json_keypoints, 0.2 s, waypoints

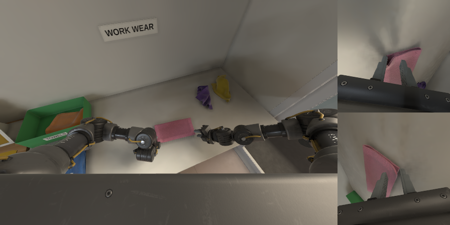R 430 -193 39, 43 45 -78, -55 -56 -62, 30. L 379 83 39, 58 -11 -80, 81 5 58, 30. Base. Head 0 56. Camera 121 0 746, 56 0 -83, 0 -100 0
{"right": {"points": [378.2, -246.9, 133.1, 443.5, -179.4, 54.4, 416.4, -207.4, 23.6]}, "left": {"points": [308.8, 95.5, 135.2, 399.1, 83.8, 53.2, 358.6, 81.3, 24.1]}, "base": [0.0, 0.0, 0.000], "head": [-0.001, 0.977]}

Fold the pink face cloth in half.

{"right": {"points": [375.8, -250.0, 142.3, 439.3, -184.3, 60.8, 411.6, -212.9, 31.2]}, "left": {"points": [308.6, 94.5, 149.5, 394.0, 80.2, 62.8, 351.9, 77.4, 36.2]}}
